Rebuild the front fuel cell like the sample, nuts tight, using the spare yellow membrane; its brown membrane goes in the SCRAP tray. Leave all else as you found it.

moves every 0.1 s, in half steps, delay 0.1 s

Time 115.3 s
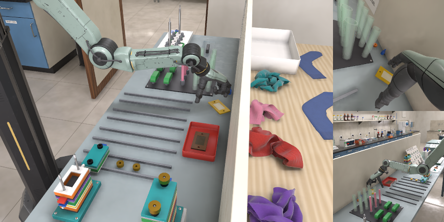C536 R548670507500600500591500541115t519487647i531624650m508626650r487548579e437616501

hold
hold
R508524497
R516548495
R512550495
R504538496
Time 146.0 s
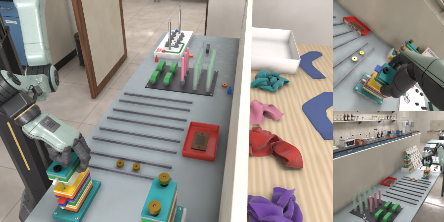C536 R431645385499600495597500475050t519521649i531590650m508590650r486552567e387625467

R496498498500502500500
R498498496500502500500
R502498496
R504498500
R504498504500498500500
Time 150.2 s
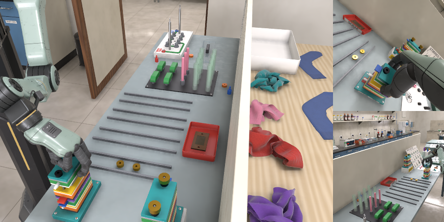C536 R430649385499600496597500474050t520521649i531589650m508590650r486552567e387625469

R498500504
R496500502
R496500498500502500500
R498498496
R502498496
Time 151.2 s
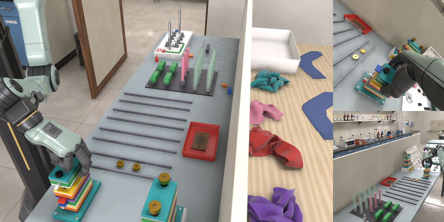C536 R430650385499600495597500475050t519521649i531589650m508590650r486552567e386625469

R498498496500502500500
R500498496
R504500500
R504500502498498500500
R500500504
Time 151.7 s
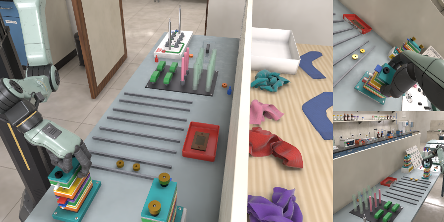C536 R430651385499600495597500474050t520520649i531589650m508590650r486552567e386625469

R498498504
R496498500
R498498496500502500500
R500498496
R502498498
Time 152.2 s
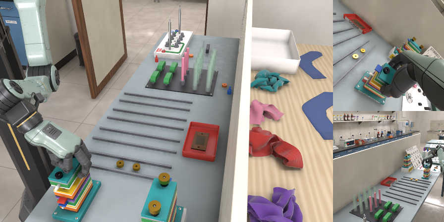C536 R430651385499600495597499475050t520521649i531590650m508590650r486552567e386626470

R504500502500498500500
R502500504
R500500504
R498502500
R498504500
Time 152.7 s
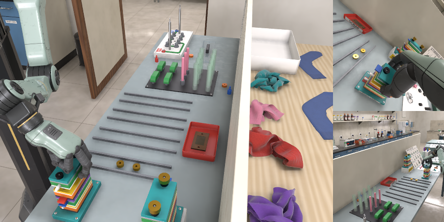C536 R430652385499600495597499475050t519521649i531589650m508590650r486552567e386626470

R500504500
hold
hold
R500498500
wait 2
R500498500500502500500
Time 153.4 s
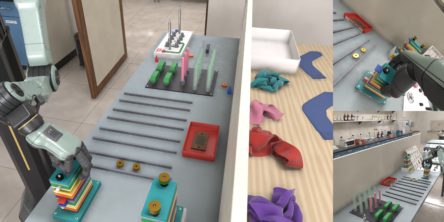C536 R430653385499600495597499475050t519521649i531589650m508590650r486552567e386626470

R500500498
R502500500
R504498500500498500500
R502498504
R498498504
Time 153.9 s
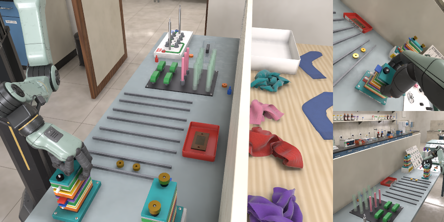C536 R431653385499600495597500475050t519520649i531589650m508590650r486552567e386626470

R496500502
R496500498500502500500
R498500496
R502498496
R504498500
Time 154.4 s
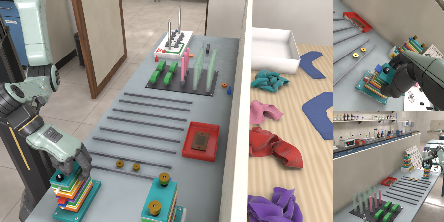C536 R430654385499600495597500474050t519520649i531589650m508590650r486552567e386626470

R502498502498498500500
R500500502
R500504502500500500500
R500506500
R500504500
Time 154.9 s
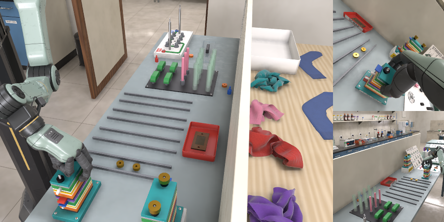C536 R430655385499600495597499475050t519520649i531589650m508590650r486552567e386626471

R498502500
hold
R500500502
hold
hold
hold
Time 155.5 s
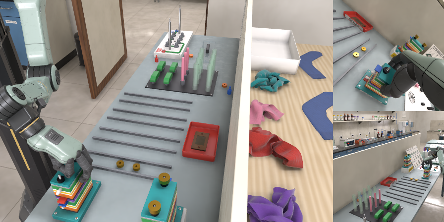C536 R430656385499600495597499475050t519520649i531589650m508590650r486552567e386626471

R500500500t500513498i499494499m500493498
Rt501500500i500499500m500499500
R500500500t500499500i500501500m500501500
hold
Rt500501500i500501500m500501500
Rt500499500i500501500m500501500
Rt500496500i500505500m500505500r500500501
Rt500494500i500507500m500507500r500498506
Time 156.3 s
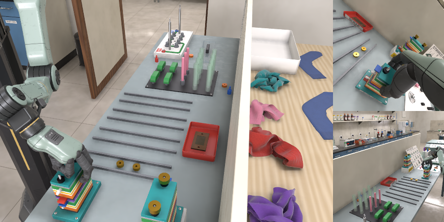C536 R430656385499600495597499475055t519518649i531591650m509592650r486552567e386626471

Rt500496500r501497508
Rt500499500r501497508
Rt500501500r500499506
Rr500500504
hold
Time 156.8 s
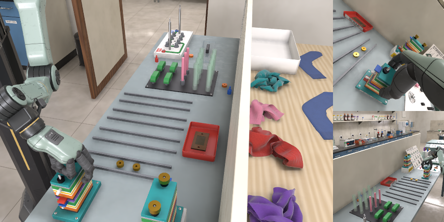C536 R430656385499600495597499475066t519513649i531598650m509599650r487548576e386626471

Rr500500501
Rr500500501
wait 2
R500458500
R500418500m500499500
R502410502
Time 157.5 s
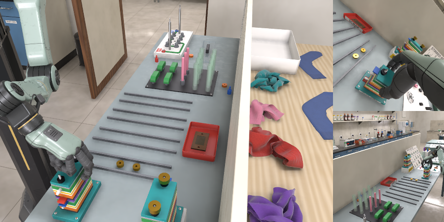C536 R430650385499600495597499475066t519514649i531598650m509599650r486548580e386626470

R510428507t500502500i500498500m500498500
R531456520502500500500t500503500i500499500
R554484536t501509499i499495500m500495499r500500498
R571496547502500500500t500502500i500497500m500497500r500501500
R580500554504500498500t500503500i500495500m500495500r500500501
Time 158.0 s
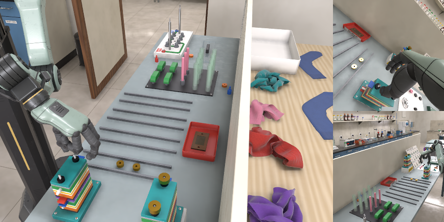C536 R439637391499600495597500475056t520520648i530595650m508595650r486548579e390624467

R584502558t499503500i500495500m500495500r500500501
R582508556i500495500m500495500
R573530549502500500500t500504500i500495500m500496500
R563554545504498498500t500499500i500499500m500499500
R546576533t501506499i500496499m500496499r500500499
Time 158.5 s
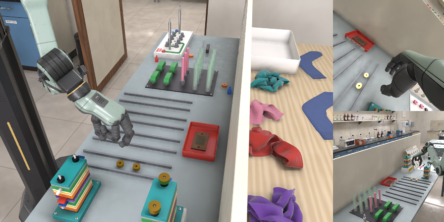C536 R460641406499600498597501475046t519523649i531588650m508588650r487548580e396626475

R531590522502500498500t500501500i500499500m500499500r500499500
R523594518t500501500i500499500m500499500r500499500
R519588513t500508499i500496499m500496499r500500498
R511572509t500501500i500501500m500501500r500501500
R506552504i500502500
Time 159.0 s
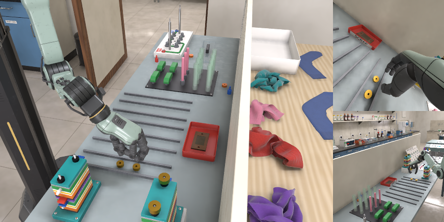C536 R468664412499600500597501475036t520529648i531584649m508584649r486548578e395629484

R500534502
R500522500
R500512500
R500506500
R500502500
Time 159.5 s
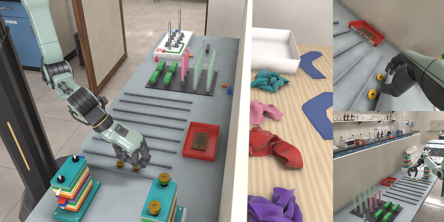C536 R469672412500600500597500475042t520526648i531587650m508587650r487549580e394630486

hold
R500500500
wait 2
R509514509
R515528519
R511534517
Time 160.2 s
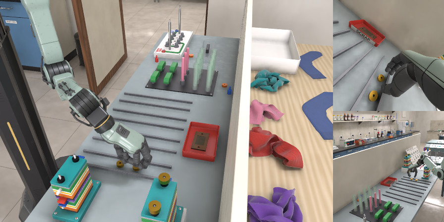C536 R470673413500600499597500475042t520526648i531587650m508587650r487549580e394630487

R505532508
R504522504
R502512502
hold
hold
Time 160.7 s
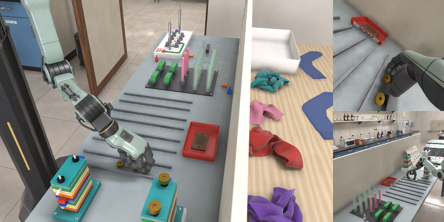C536 R472680415500600500597500475042t520526648i531587650m508587650r487549580e393631489

Rt500501500i500499500m500499500
Rt500504500i500496500m500495500
hold
Rt500504500i500496500m500495500
R500500500t500503500i500496500m500495500
Rt500503500i500496500m500495500
